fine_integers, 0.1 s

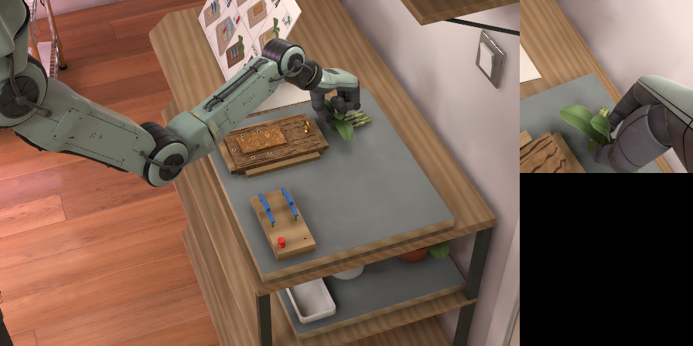R 797 38 64, 4 -17 -98, 100 -1 4, 4, tips 19 37 148, 22 68 150, 8 52 85, -13 48 75. Base. Camera -204 -1039 1372, 41 57 -71, 79 -62 -4
79716,3777,6360,21278,20966,-1352,351,1909,3695,14832,2167,6755,15037,836,5156,8507,-1340,4842,7542,0,0,0

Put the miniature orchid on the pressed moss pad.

79495,3317,7744,20945,21365,-1216,0,2008,4188,14730,2271,6358,14910,836,5160,8187,-1341,4844,7321,-9,0,4
